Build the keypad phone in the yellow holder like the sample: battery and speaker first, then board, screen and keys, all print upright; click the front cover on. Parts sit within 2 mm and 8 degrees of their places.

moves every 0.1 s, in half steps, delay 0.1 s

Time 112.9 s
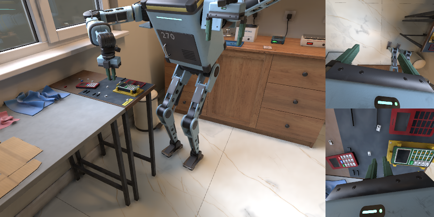C531 R422616525495599510598507483017e395549587 L551552447501600500425500566110e621502478

R388502571515462500500
R387504569516462500500e489486563
R387510569516464498500e493488555
R389516569516466498500e496494550
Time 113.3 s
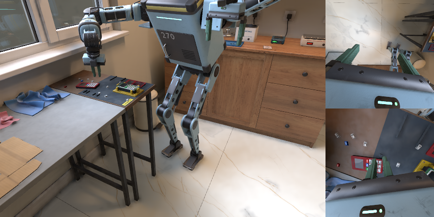C531 R398616540491598519599507512017e392547603 L551552447501600500425500566110e621502478

R390520571516468498500e498500542
R393520568514470497500e499502537
R407518558510476498500
R427516547508484498500
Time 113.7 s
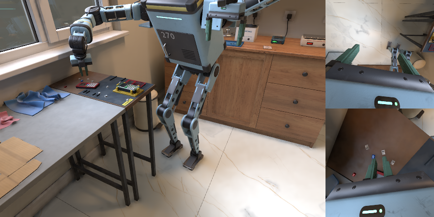C531 R375620554489596527594502534017e391546612 L551552447501600500425501566110e621502478

R452516531506490500500
R473514515502494501500
R491512504
R498508500500500500500
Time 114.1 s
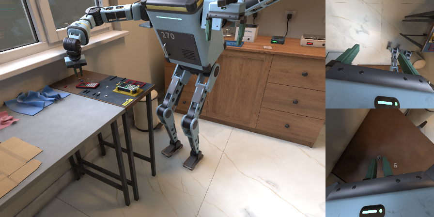C531 R366624560487595529592500540017e391547615 L551552447501600500425501566110e621502478

hold
hold
R500500500
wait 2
R498504500
R499508502
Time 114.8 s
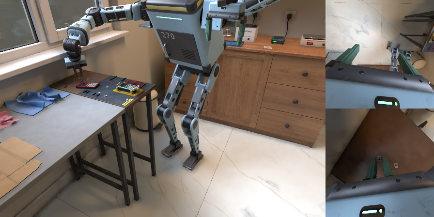C531 R366624560487595529592500540017e391548615 L551552447501600500425501566110e621502478

R497512505500498500500
R495514505
R495514505
R499512502
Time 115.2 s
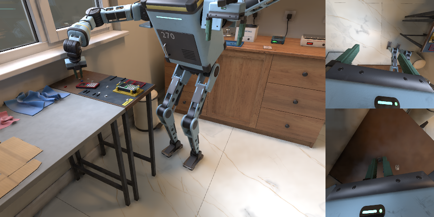C531 R365627561487595529591500541017e391549615 L551552447501600500425501566110e621502478

hold
R500502500
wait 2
R500500500500500500497
hold
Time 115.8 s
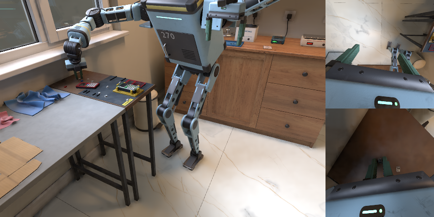C531 R365628561487595529591500541017e391549615 L551552447501600500425501566110e621502478

hold
R500500500500500500497
hold
R500500500500500500497
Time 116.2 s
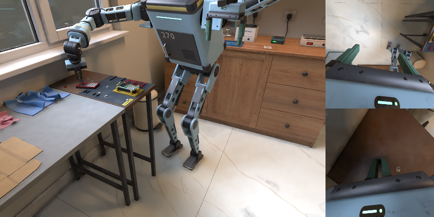C531 R365628561487595529591500541011e391549615 L551552447501600500425501566110e621502478

hold
hold
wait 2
R507492496500500500496
R518482491
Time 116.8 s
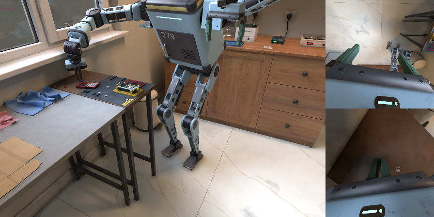C531 R365628561487595529591500541008e391549615 L551552447501600500425501566110e621502478

R536470481
R556462469500502500509
R582460455498512500500e498484476
R598462447498522499500e499484463
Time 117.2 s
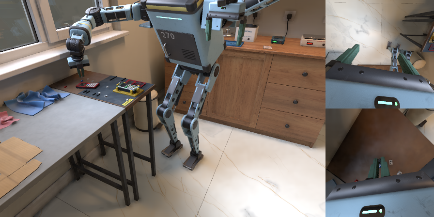C531 R372622557487595529591501540008e391547614 L551552447501600500425501566110e621502478

R608466444498530499500e501490454
R609470442498536499500e503496448
R614482443498540499500e506506443
R615492442498542499500e510506434
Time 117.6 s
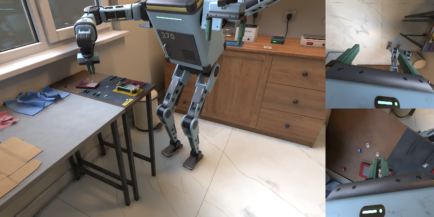C531 R394615546493595529598501521008e391545605 L551552447501600500425501566110e621502478

R615498440500544498500
R613500441500544498500
R613500441500544498500
R614500443501542498500
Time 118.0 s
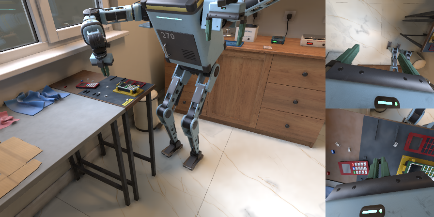C531 R419614533503596529599500489008e394547590 L551552447501600500425501566110e621502478

R614500443503540497500e534510421
R610502444503536497500
R593504452502528500500
R569508464502518500500
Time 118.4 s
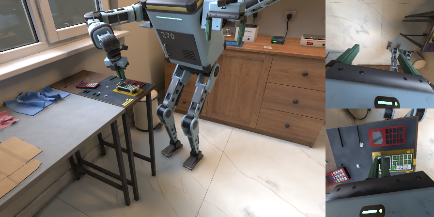C531 R443614521513595529592499461008e401550573 L551552447501600500425501566110e621502478

R540514480500510500500
R518520491500506500500
R504516499
R500510500
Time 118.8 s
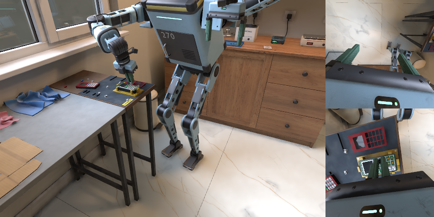C531 R453617516515595528588500452008e406553566 L551552447501600500425501566110e621502478

hold
hold
hold
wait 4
R500504500
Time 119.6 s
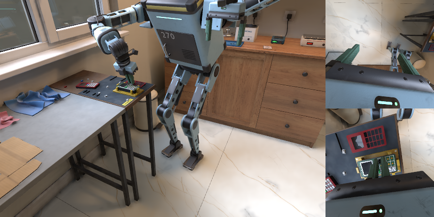C531 R453618516515595528588500452008e406554566 L551552447501600500425501566110e621502478

R498508500
R498510500
R500510500
R500508500
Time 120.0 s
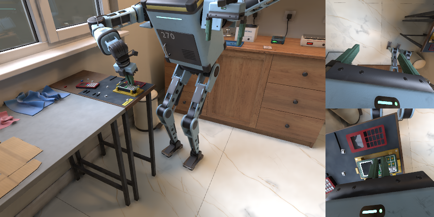C531 R453620516515595528588500452008e406554566 L551552447501600500425501566110e621502478

R500504500
R500502500
hold
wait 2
R500500500500500498510
